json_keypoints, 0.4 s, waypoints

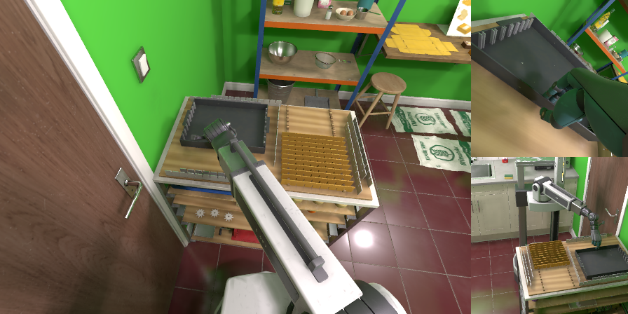R 609 350 937, 0 -1 -100, 100 6 0, 17, tips 15 34 122, 25 66 123, 7 66 124, -9 32 78, -18 32 70. Base. Head 10 53. Camera 28 186 1669, 59 11 -80, 18 -98 0
{"arm": {"points": [609.1, 350.6, 1057.0, 590.9, 348.7, 937.0, 627.3, 350.9, 937.0], "thumb": [15.5, 34.3, 122.1], "index": [24.8, 65.8, 123.3], "middle": [6.8, 65.9, 124.3], "ring": [-8.8, 31.8, 78.3], "little": [-18.2, 32.3, 70.2]}, "base": [0.0, 0.0, 0.000], "head": [0.182, 0.933]}

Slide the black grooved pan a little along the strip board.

{"arm": {"points": [596.0, 350.1, 1057.3, 585.7, 348.6, 937.3, 605.6, 349.9, 937.3], "thumb": [15.4, 34.4, 122.1], "index": [22.3, 53.0, 120.2], "middle": [5.9, 53.1, 119.3], "ring": [-8.8, 31.5, 77.8], "little": [-18.3, 32.8, 71.0]}, "base": [-0.1, 0.0, 0.000]}
